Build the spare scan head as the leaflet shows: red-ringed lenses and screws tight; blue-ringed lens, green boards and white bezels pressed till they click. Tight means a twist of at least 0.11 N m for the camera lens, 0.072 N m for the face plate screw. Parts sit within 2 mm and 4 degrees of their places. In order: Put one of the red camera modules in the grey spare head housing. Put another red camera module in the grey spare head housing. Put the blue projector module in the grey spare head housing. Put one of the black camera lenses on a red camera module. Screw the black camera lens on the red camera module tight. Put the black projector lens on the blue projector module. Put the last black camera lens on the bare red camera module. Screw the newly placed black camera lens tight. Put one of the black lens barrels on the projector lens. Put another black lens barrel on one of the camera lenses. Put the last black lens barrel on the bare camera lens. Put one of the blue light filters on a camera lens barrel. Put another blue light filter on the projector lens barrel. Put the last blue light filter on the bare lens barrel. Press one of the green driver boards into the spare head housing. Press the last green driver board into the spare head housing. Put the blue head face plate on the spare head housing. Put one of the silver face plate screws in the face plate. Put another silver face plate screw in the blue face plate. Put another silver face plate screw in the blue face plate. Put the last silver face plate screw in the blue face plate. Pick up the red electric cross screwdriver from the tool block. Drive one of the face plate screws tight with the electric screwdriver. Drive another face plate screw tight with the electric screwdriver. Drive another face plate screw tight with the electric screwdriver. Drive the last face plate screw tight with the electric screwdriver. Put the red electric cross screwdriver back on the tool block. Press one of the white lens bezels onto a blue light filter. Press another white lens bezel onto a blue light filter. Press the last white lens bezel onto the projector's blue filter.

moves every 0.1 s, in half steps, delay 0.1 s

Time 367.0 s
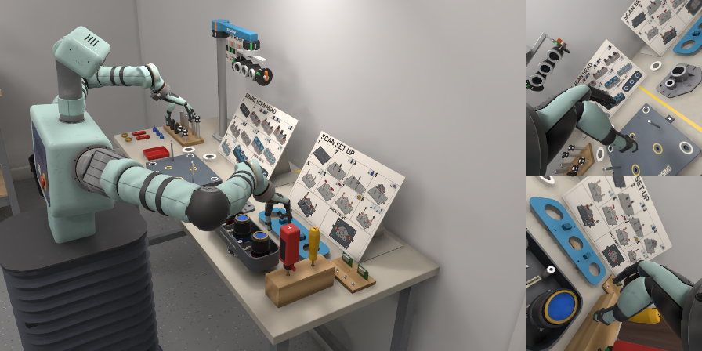C527 R517698557509598485583501556036t513506604i513573605m505537562e472639480 L424668684500600500410500457071t513503605i518419606m503418605e332633696

R597516511481504485500t500504500i500496500
R599516510481502485500t500498500i500499500
R600512511481502485500t500502500i500497500
R600512511481504485500
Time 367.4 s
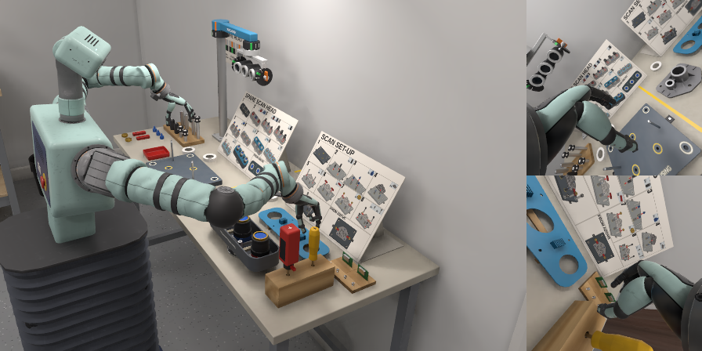C527 R540702559518594470585501553023t513514605i513564605m505537562e479646494 L424668684500600500410500457071t513503605i518419606m503418605e332633696

R599518510481504485500t500505500
R583532508481502485500t500505499i500495499
R556550505482502486500t500502500i500499500
R532554503486502488500
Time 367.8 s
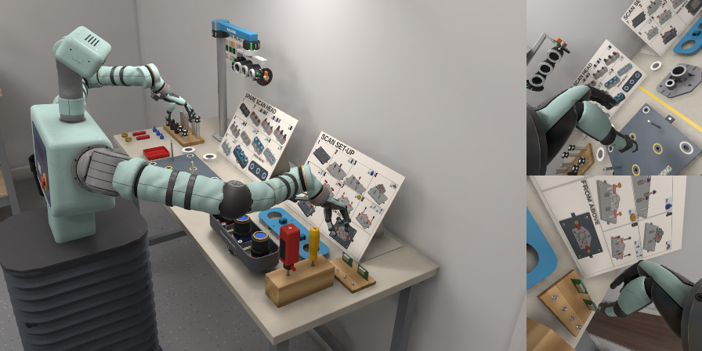C527 R561707561525586456586501551018t513518605i513560605m505537562e483653513 L424668684500600500410500457071t513503605i518419606m503418605e332633696

R511542500493500493500
R499526499i500501500
R497510497
hold
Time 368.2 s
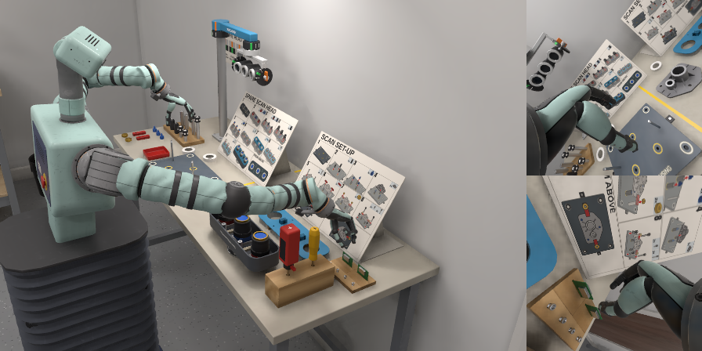C527 R566717562528582450587501550017t513519605i513560605m505537562e482658522 L424668684500600500410500457071t513503605i518419606m503418605e331633696

hold
R497516500
R497534500501498499500
R497540500e493516522
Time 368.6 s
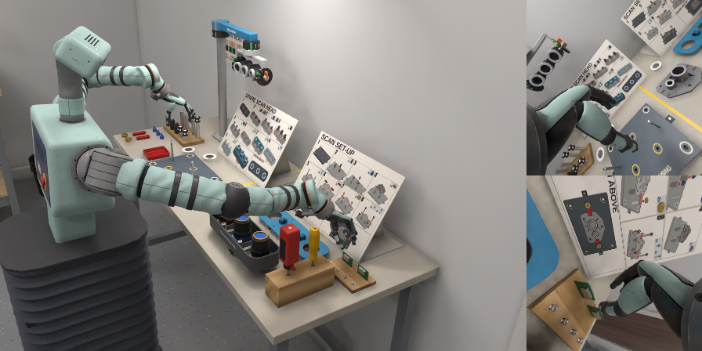C527 R566719562528582450586500550017t513518605i513560605m505537562e481660523 L424668684500600500410500457071t513503605i518419606m503418605e332633696

R497538500499498499500
R499528499
R496518498
hold
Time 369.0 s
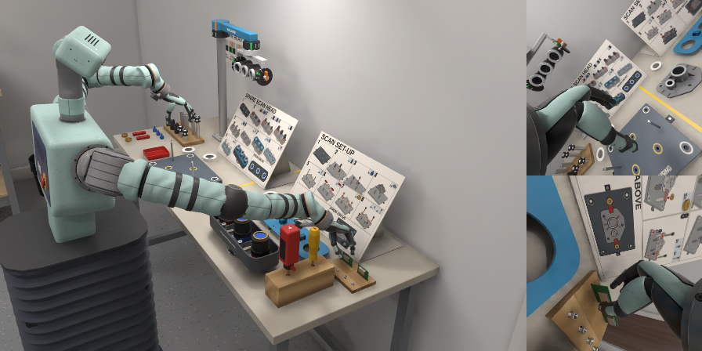C527 R566728562530582450586500551017t513518605i513560605m505537562e480663528 L424668684500600500410500457071t513503605i518419606m503418605e332633696

hold
hold
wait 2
Rt500506500i500496500
hold
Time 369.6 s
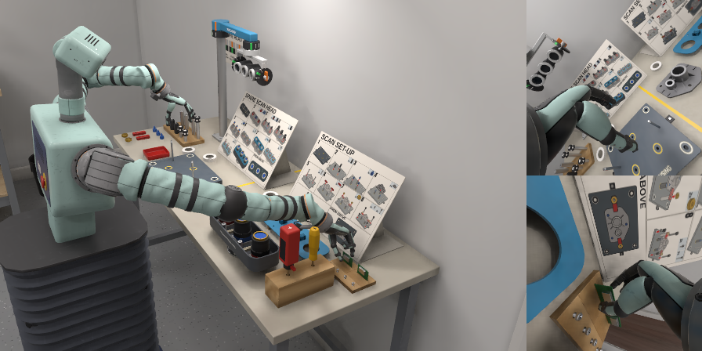C527 R566729562530582450586500551017t513519605i513560605m505537562e479664528 L424668684500600500410500457071t513503605i518419606m503418605e332633696

Ri500496500
Rt500505500i500496500
Rt500504500i500496500
Rt500505500i500496500
